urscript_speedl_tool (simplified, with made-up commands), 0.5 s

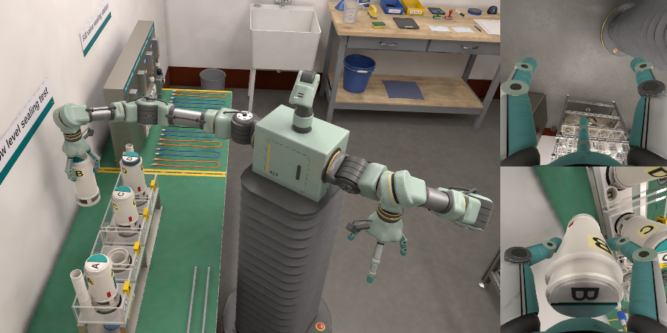R -578 1088 1287, 1 100 0, 65 0 -76, 74, tips 0 -43 146, 37 23 146, -41 24 146. L 376 920 781, 0 100 0, -64 0 77, 142, tips 0 82 147, 71 -41 147, -71 -41 147. Base. Camera 1447, 3 63 78, 100 -5 0

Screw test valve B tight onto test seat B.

right: speedl(in_tool([-0.061, 0.125, -0.017, 0.00, -0.01, 0.71]), a=5)
right: rq_move(149)
right: set_thumb([0.000, 0.000, 0.000])
right: set_index([0.000, 0.000, 0.000])
right: set_middle([0.000, 0.000, 0.000])
left: speedl(in_tool([0.000, -0.001, 0.000, 0.00, 0.00, 0.00]), a=5)
left: rq_move(0)
left: set_thumb([0.000, 0.000, 0.000])
left: set_index([0.000, 0.000, 0.000])
left: set_middle([0.000, 0.000, 0.000])
set_base([0.000, 0.000, 0.000])
